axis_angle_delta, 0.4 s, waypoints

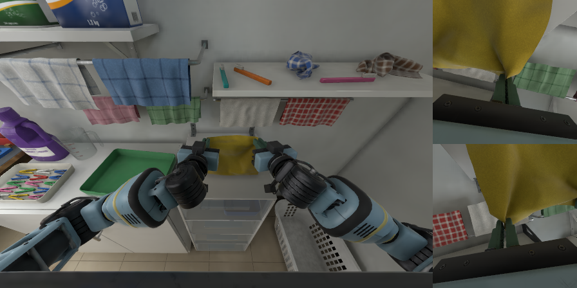R 516 -143 1065, 95 20 -24, -20 98 0, 6. L 519 36 1063, 96 -14 -25, 15 99 1, 2. Base. Head 0 43. Camera 152 0 1397, 73 0 -68, 0 -100 0

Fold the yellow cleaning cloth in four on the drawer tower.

right position: -3.0 0.0 -2.7; rotation: -0.19 0.98 0.01 4.8; gripper: 0.7
left position: -3.0 -0.1 -2.7; rotation: 0.18 0.98 0.01 4.7; gripper: 0.0
base: 0.0 0.0 0.0
